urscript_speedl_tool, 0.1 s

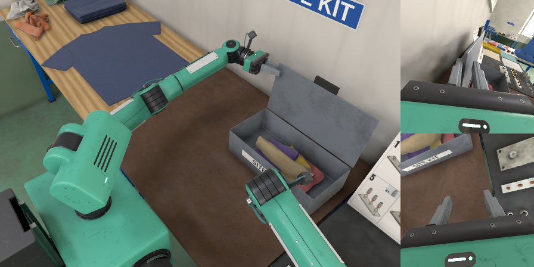R 184 785 488, 25 90 35, 53 17 -83, 62. L 275 731 1032, 79 3 -61, -60 -14 -79, 19. Base. Camera 1012, -1 71 70, 100 2 0

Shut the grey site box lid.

speedl(in_tool([0.000, 0.000, 0.000, 0.00, 0.00, 0.00]), a=5) # right
rq_move(111) # right
speedl(in_tool([-0.001, 0.026, -0.007, -0.16, 0.02, 0.14]), a=5) # left
rq_move(210) # left
set_base([0.000, 0.000, 0.00])
